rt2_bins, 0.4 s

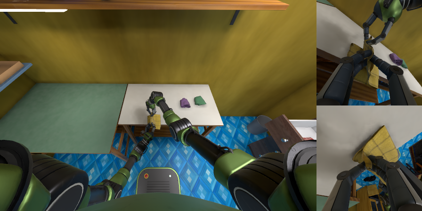R 609 61 65, -27 -4 -96, -53 -83 18, 0, tips 0 -6 146, 12 5 148, -12 6 147. L 511 61 60, 98 -15 -10, -7 -84 54, 0, tips 0 8 146, 12 -3 148, -12 -4 148. Base. Head 0 54. Camera 106 1 907, 58 0 -81, 0 -100 0

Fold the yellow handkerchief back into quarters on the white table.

0 128 136 113 119 120 115 255 128 128 128 128 128 128 128 128 128 129 135 113 105 130 132 255 128 128 128 128 128 128 128 128 128 128 128 128 128 128
